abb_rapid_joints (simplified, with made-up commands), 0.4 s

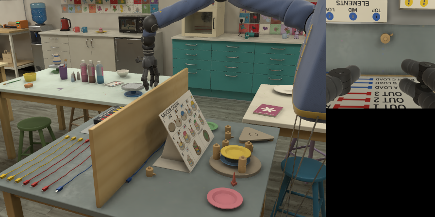R joints 110 22 -131 74 -63 27 -123, 942 -234 270, -1 0 -100, -10 -100 0, 56, tips 0 -40 176, 15 38 178, -15 38 178. Torso joints 784. Base. Camera 228 1478 786, 33 -88 -34, -94 -34 -2
MoveAbsJ [109.8,22.5,-131.2,74.1,-62.8,26.7,-123.0], v10, fine, tool0;
g_MoveTo 55.7;
Set_thumb [0.0,-40.0,176.5];
Set_index [15.2,38.2,177.9];
Set_middle [-15.2,38.3,178.1];
Set_torso [783.8];
Set_base [0.0,0.0,0.0];

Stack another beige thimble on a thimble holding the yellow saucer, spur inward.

MoveAbsJ [99.6,21.7,-128.8,67.4,-59.9,20.9,-125.9], v300, fine, tool0;
g_MoveTo 56.0;
Set_thumb [0.0,-39.9,176.5];
Set_middle [-15.2,38.6,178.1];
Set_base [0.2,-0.1,0.0];
